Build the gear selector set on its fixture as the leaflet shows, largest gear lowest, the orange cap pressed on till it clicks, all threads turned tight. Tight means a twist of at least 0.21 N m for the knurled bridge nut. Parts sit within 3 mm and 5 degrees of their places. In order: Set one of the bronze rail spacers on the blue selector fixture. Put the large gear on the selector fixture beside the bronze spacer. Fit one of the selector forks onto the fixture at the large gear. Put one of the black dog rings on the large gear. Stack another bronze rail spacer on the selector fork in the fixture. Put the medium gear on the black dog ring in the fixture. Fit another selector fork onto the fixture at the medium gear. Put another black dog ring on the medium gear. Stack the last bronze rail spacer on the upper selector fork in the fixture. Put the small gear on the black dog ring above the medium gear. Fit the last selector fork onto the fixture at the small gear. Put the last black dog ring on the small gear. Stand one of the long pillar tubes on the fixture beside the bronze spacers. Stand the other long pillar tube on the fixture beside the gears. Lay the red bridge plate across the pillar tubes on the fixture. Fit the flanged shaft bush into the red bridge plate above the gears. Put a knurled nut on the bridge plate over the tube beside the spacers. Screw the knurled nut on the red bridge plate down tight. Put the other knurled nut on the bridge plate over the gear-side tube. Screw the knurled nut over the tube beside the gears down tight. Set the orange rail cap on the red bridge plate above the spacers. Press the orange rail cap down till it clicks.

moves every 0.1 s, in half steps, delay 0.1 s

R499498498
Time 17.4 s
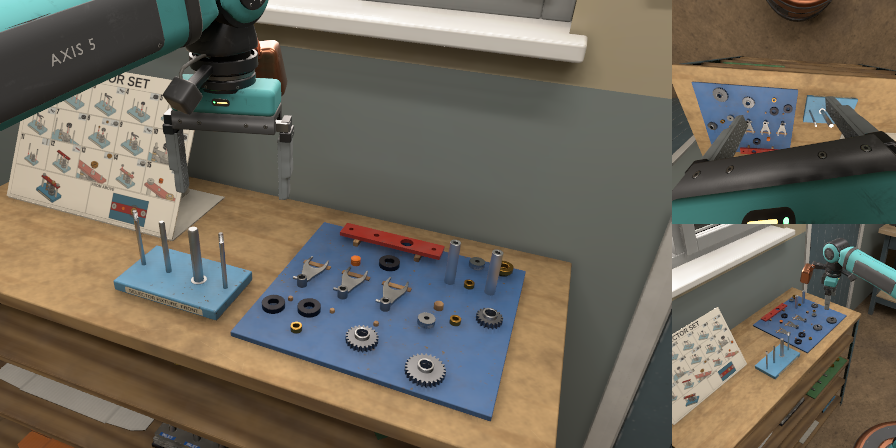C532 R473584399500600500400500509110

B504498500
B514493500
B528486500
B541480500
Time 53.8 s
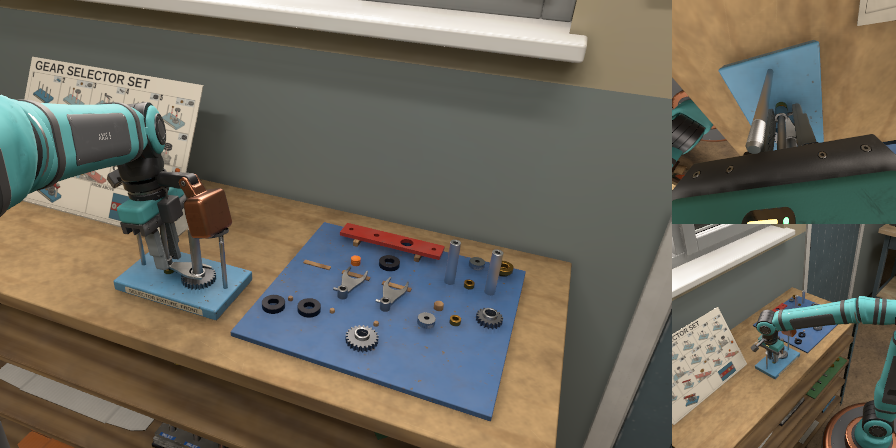C532 R434648452513599494539500592024

R500496498500500500507
R502484499
R507470496
R526454486
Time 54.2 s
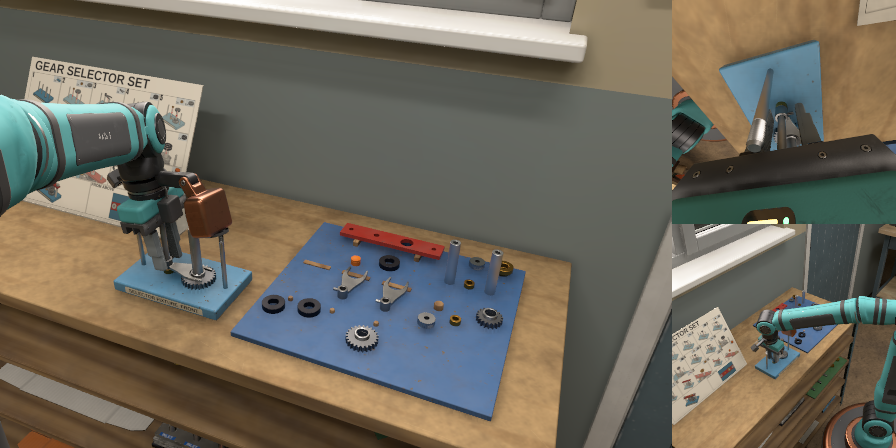C532 R434647452513599494539500592031

R552448474501500502518
R585454458503500505500
R609464445504500507500
R624474437504500509500
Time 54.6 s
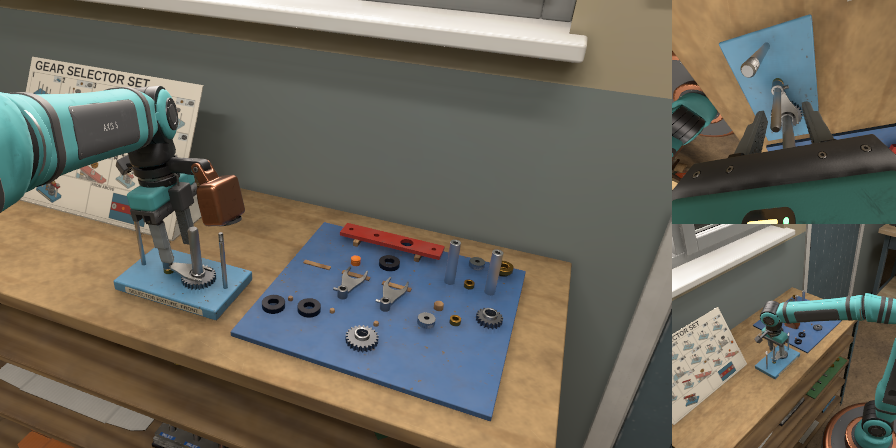C532 R441639449512599495538500592049

R628474436504500509500
R628476436504498509500
R628476436504498507500
R626482437502500507500
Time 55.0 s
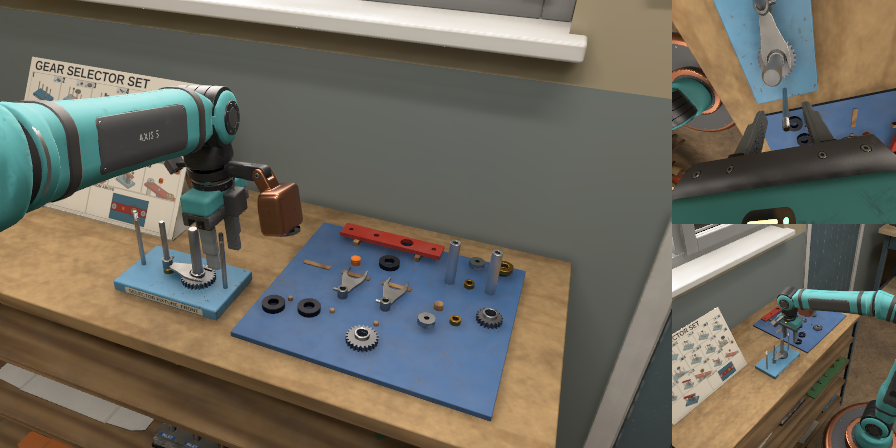C532 R463635438506600497538500592049

R624490443503500505500
R609512460503500505500
R592536480
R564556502500500502500
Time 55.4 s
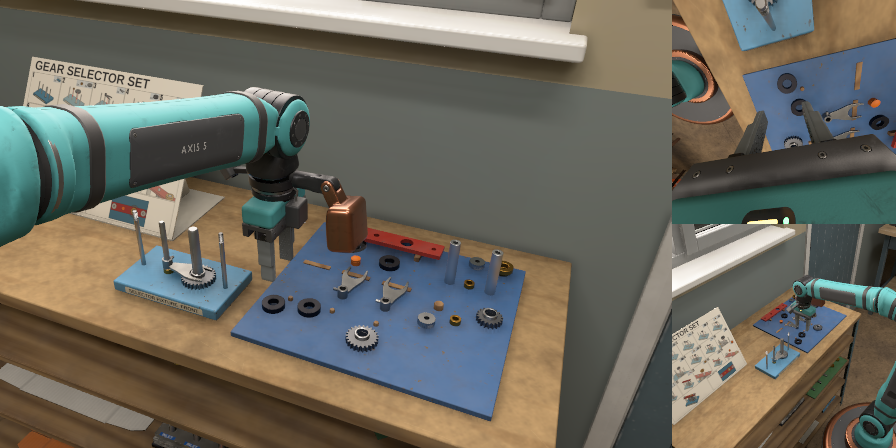C532 R485633428501600500538500593049

R539562516
R520550518
R509534513
hold
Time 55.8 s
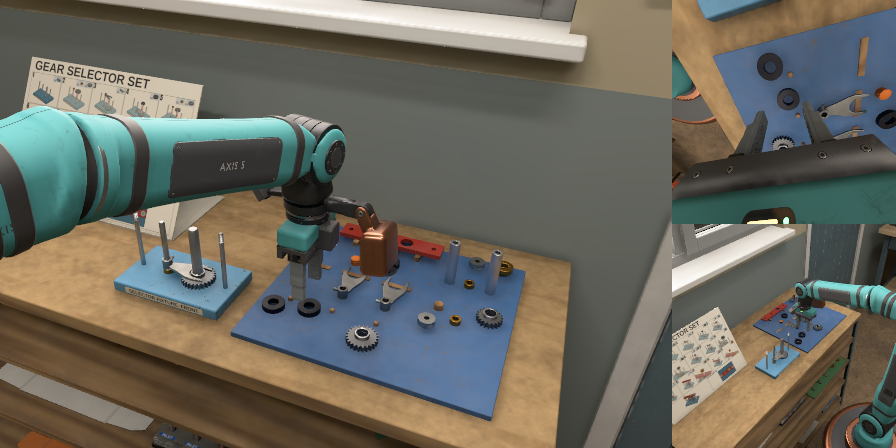C532 R494643430499600499538501593049

R500504502
hold
hold
hold
R499510498
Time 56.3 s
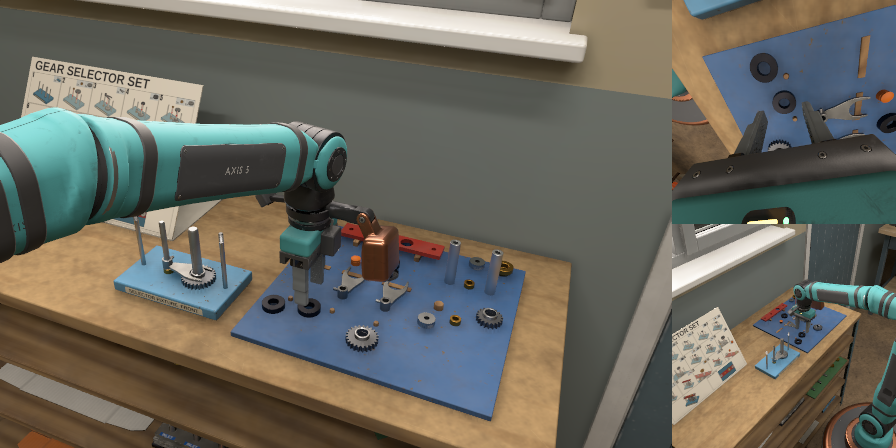C532 R495645431500600499538501593049

R499522498502500500500
R499536498
R498540500
R498534500
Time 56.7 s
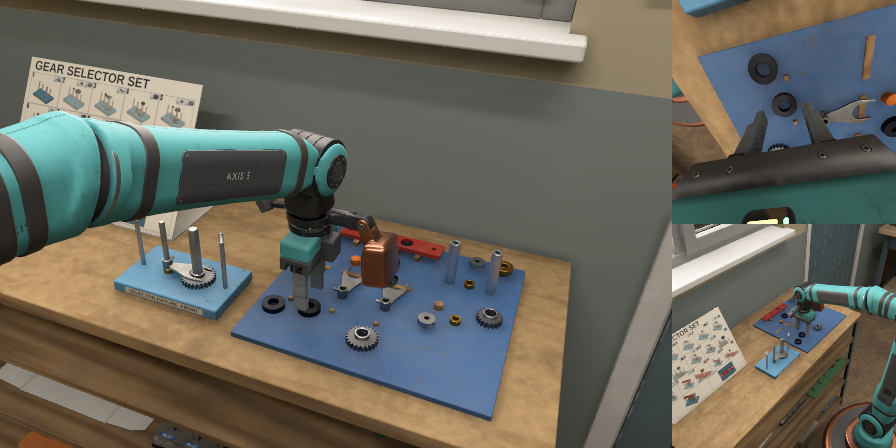C532 R495649431500600500538500593049

R498524500
hold
R499502498
hold
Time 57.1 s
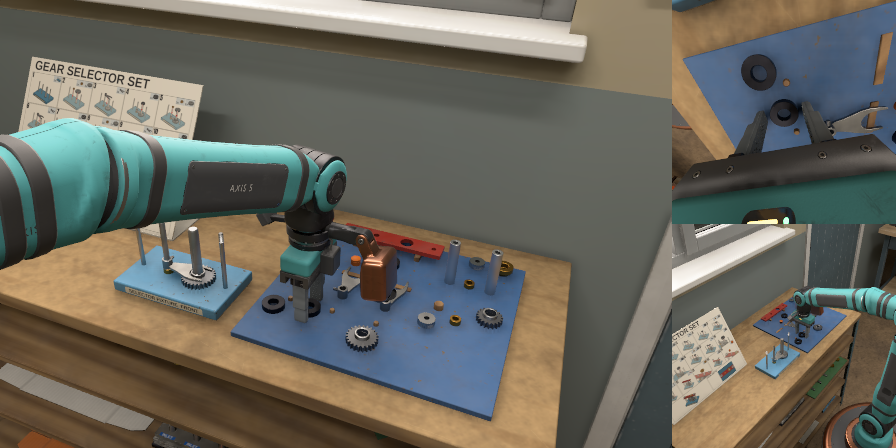C532 R494654431500600500538500593049

R499498498500500498479
hold
hold
hold
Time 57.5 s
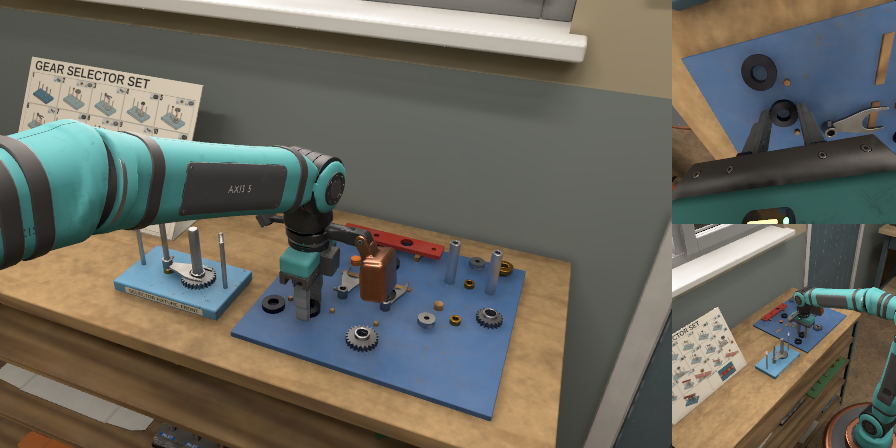C532 R494654431500600500538500593036

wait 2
R500484500500500500490
R498466500
R494432500
R484404500
